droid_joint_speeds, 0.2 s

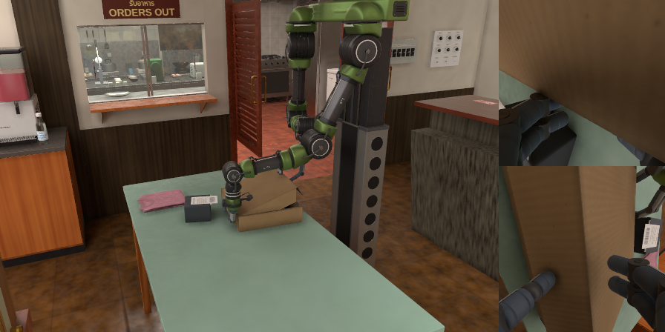R joints -68 -20 124 0 -104 73, 262 3 160, 64 -5 -77, 76 -7 64, 52, tips 0 -35 146, 12 34 147, -12 33 146. L joints -11 18 63 0 -81 -83, 549 36 44, -5 -64 -76, 6 76 -64, 24, tips 0 21 145, 12 -20 147, -12 -20 147. Torso joints 753. Base. Camera 1014 1479 805, -34 -88 -34, -93 37 -2

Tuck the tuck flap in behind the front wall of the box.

[0.05, 0.01, -0.09, -0.02, 0.07, -0.05, 0.61, 0.000, 0.000, 0.000, 0.000, 0.000, 0.000, 0.000, 0.000, 0.000, 0.00, 0.00, 0.00, 0.00, 0.00, 0.00, 0.81, 0.000, 0.000, 0.000, 0.000, 0.000, 0.000, 0.000, 0.000, 0.000, 0.000, 0.000, 0.000, 0.00]
